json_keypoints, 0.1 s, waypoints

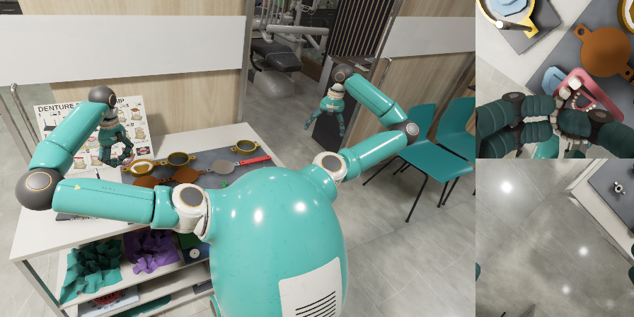R 324 -412 262, 0 0 -100, 67 74 0, 126, tips 0 -75 146, 12 74 147, -12 74 147. L 403 385 222, -1 -1 -100, 59 -81 0, 3, tips 0 12 129, 12 -8 130, -12 -9 131. Base. Camera -382 333 810, 71 -36 -61, -39 -92 8
{"right": {"points": [323.4, -411.7, 381.8, 274.7, -466.1, 261.8, 372.6, -357.7, 261.8], "thumb": [0.0, -74.9, 145.6], "index": [11.5, 73.6, 146.7], "middle": [-11.5, 73.6, 146.7]}, "left": {"points": [403.8, 386.3, 341.7, 409.7, 376.1, 221.7, 396.5, 394.4, 221.6], "thumb": [0.0, 11.6, 129.3], "index": [11.5, -7.5, 130.3], "middle": [-11.5, -8.6, 130.6]}, "base": [0.0, 0.0, 0.000]}

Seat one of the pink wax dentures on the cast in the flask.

{"right": {"points": [324.0, -412.3, 381.8, 275.7, -466.8, 261.7, 372.0, -357.0, 261.9]}, "left": {"points": [420.3, 474.1, 346.6, 425.2, 466.5, 226.5, 413.8, 482.9, 226.6], "thumb": [0.0, 8.8, 128.1], "index": [11.5, -5.1, 129.2], "middle": [-11.5, -4.8, 128.7]}, "base": [-0.5, 0.0, 0.000]}
